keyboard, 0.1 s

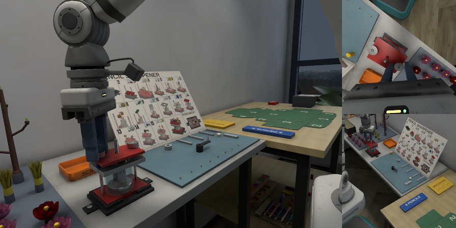R -147 134 364, 0 100 0, -11 0 -99, 31. Camera 245, -1 19 98, 100 5 0

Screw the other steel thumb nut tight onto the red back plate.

> q11
